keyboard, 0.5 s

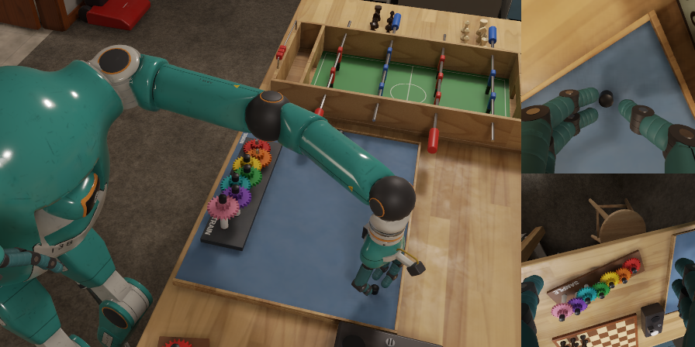R -331 701 455, 26 96 11, 36 -20 91, 126, tips 0 -75 146, 12 74 147, -12 74 147. L 215 910 648, 2 100 2, -77 3 -64, 19, tips 0 19 145, 12 -17 147, -12 -17 147. Base. Camera 952, 0 70 72, 100 0 0

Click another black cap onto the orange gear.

L> d1 f11 x2 thumb 0 -2 -1 index 0 3 0 middle 0 3 0
